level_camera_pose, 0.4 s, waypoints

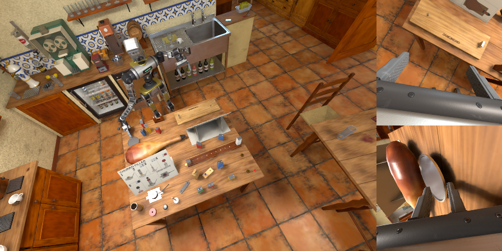R -820 1378 811, 40 53 -75, -25 85 47, 30. L -178 1040 1321, 28 87 -41, -82 0 -57, 110. Base. Camera 1421, -12 83 54, 99 14 0
R295844453540553425475585547030 L456760580528587459418500443110 B500500500

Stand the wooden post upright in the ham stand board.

R297848448540553425475585547030
